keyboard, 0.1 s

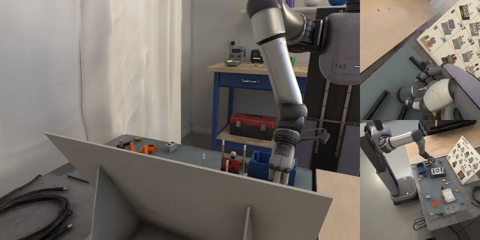R 257 367 570, -1 100 0, -53 0 -85, 25, tips 12 19 104, 20 56 106, 5 57 105, -8 34 51. Base. Camera 1146, 0 31 95, 100 0 0

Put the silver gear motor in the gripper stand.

> r1 x15
